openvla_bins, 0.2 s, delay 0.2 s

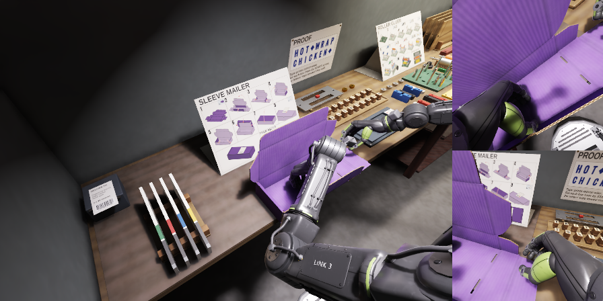R 468 -23 901, -44 79 43, -49 -61 63, 21, tips 15 29 124, 21 65 125, 4 65 125, -13 65 122, -28 67 109. L 289 125 799, 26 85 47, 44 32 -84, 44, tips 15 -17 124, 21 -77 125, 4 -77 125, -12 -78 122, -27 -80 109. Base. Camera 1495, -7 -72 -69

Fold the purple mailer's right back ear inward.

128 128 128 128 128 128 55 128 128 128 128 128 128 128 128 128 128 128 128 128 128 128 124 123 132 128 128 128 120 128 128 129 128 128 128 128 128 128 128 128 128 128 128 128 128 128 128
